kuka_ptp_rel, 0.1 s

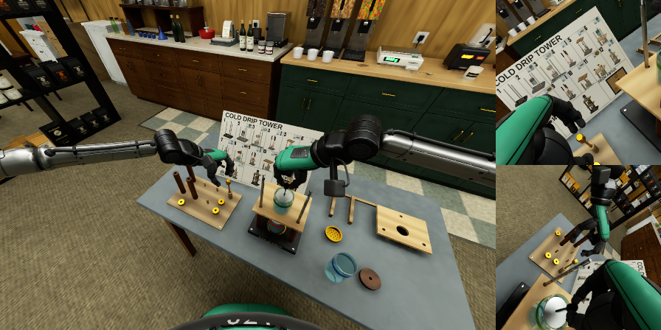R joints 71 64 -76 128 73 -54 -1, 401 -102 1013, 11 -5 -99, 44 90 0, 3, tips 15 32 124, 16 56 125, 6 45 64, -10 42 58, -22 41 52. L joints 87 52 -104 107 68 -35 34, 481 82 942, -7 -15 -99, -83 56 -3, 36, tips 15 -21 124, 24 -73 125, 6 -72 125, -10 -40 66, -21 -40 59. Torso joints 332. Base. Head 0 43. Camera 103 0 1390, 70 0 -72, 0 -100 0

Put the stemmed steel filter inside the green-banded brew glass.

R: GRIP(0.0)
